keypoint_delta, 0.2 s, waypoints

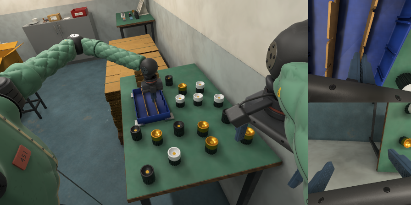R 183 320 213, 0 100 0, -44 0 90, 110. L -70 601 810, 0 100 0, 98 0 18, 2. Base. Camera 638, -7 61 79, 99 12 0

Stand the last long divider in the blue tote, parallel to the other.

R500500500 L500502500523500505476500496 B500500500
